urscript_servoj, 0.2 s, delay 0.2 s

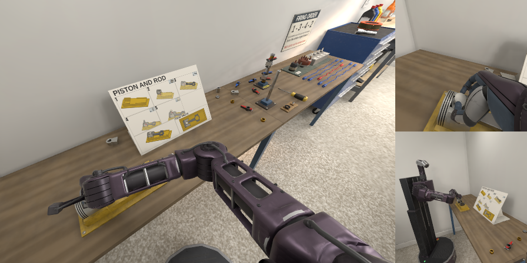R joints 65 -11 -93 95 28 -65 101, 342 315 93, -20 47 -86, 92 39 1, 10, tips 14 23 91, 15 54 92, 5 38 53, -8 35 47, -18 35 43. Torso joints 646. Base. Camera 130 -11 568, 68 -9 -72, -13 -99 0
servoj([1.1406, -0.1955, -1.6221, 1.6653, 0.4956, -1.1295, 1.7623])
rq_move(222)
set_thumb([0.014, 0.023, 0.091])
set_index([0.015, 0.054, 0.092])
set_middle([0.005, 0.038, 0.053])
set_ring([-0.008, 0.035, 0.047])
set_little([-0.018, 0.035, 0.043])
set_torso([0.646])
set_base([0.000, 0.000, 0.0000])

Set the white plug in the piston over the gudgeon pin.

servoj([1.1319, -0.1901, -1.6282, 1.6636, 0.4864, -1.1217, 1.7621])
rq_move(255)
set_thumb([0.015, 0.030, 0.087])
set_index([0.017, 0.044, 0.088])
set_middle([0.005, 0.037, 0.053])
